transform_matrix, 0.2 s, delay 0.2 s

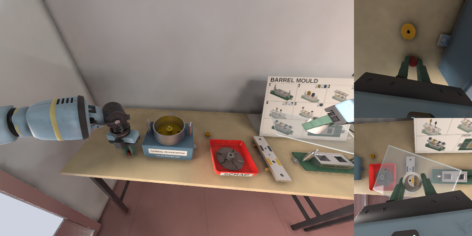R 514 -415 221, 46 7 -88, 19 -98 2, 41. L 536 229 15, 0 0 -100, -11 -99 0, 20. Base. Head 2 39. Camera 223 4 467, 78 3 -63, 4 -100 0
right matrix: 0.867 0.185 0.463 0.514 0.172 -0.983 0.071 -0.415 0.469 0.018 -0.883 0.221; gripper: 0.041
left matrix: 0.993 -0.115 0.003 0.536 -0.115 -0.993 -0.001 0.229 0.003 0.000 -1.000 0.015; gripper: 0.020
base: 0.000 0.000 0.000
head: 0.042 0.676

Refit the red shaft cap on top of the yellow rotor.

right matrix: 0.866 0.185 0.464 0.514 0.172 -0.983 0.071 -0.415 0.469 0.018 -0.883 0.222; gripper: 0.032
left matrix: 0.987 -0.158 0.006 0.541 -0.158 -0.987 -0.001 0.217 0.006 0.000 -1.000 0.077; gripper: 0.000
